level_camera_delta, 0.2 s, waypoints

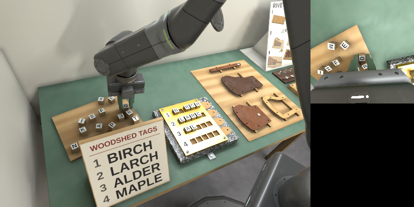R -47 522 459, 0 100 0, 97 0 25, 24. Base. Camera 554, 8 74 67, 99 -10 0

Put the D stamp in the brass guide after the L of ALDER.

R500500500500500500476
